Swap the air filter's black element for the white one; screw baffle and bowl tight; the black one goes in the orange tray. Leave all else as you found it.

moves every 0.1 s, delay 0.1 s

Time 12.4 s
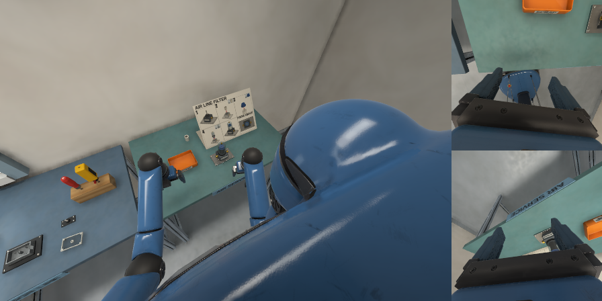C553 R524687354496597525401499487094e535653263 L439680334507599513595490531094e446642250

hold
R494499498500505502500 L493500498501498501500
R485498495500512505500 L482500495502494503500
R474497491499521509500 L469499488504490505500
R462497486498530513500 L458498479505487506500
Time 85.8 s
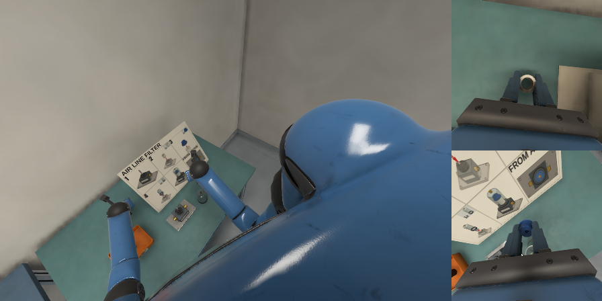C553 R461691352474589538589506545024e533654276 L370717319458584535564500577028e435648233

L531481484500504500500
L538484482500505500500
L542486481500506500500
L544487484499508500500
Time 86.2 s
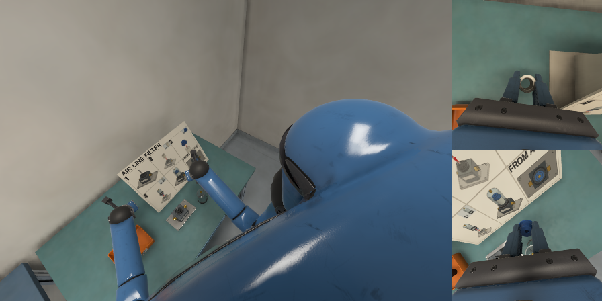C553 R460691352474589538589506545024e533654276 L383708313460584538569500573028e444652220

L546487489499509500500
L548486495500510499500
L548487500500511499500
L548487505499512499500
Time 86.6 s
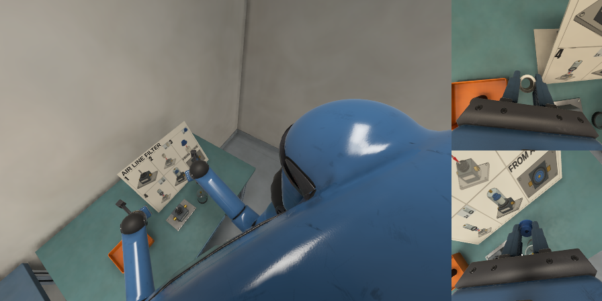C553 R460691352474589538589506545024e533654276 L403701308465584542577500563028e451654208

L549487509499512499500
L548487511500512500500
L547488513501513500500
L544490512501512499500
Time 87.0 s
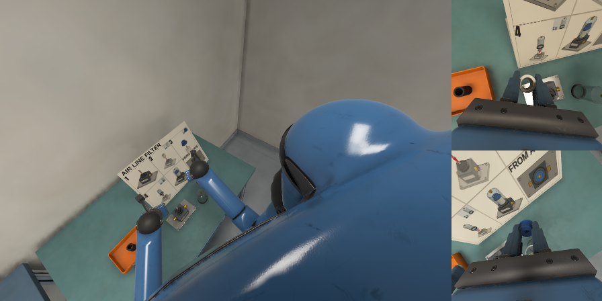C553 R460691352474589538589506545024e533654276 L424695311473584547587501549028e452654205

L538493511501511499500
L525501507500507500500
L513507504500504500500
L506505502
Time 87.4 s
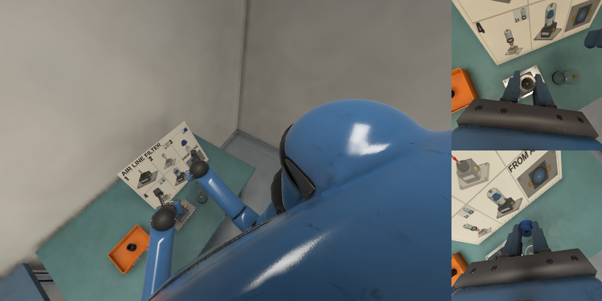C553 R460691352474589538589506545023e533654276 L440693315481584551594500534028e452654206

hold
L500500500
hold
L500502500
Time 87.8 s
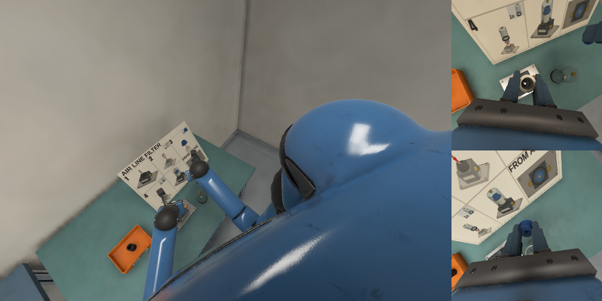C553 R460691352474589538589506545023e533654276 L441694316482584552594500533028e452654206

L501510499
L501520499
L500525499
L500526499
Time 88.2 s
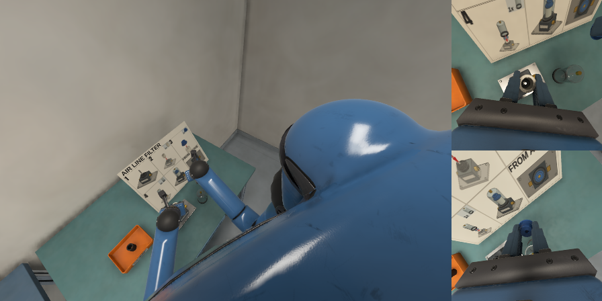C553 R460691352474589538589506545023e533654276 L441700316482584552594500533028e452654206

L500519500
L500511500
L500508500
L500507499
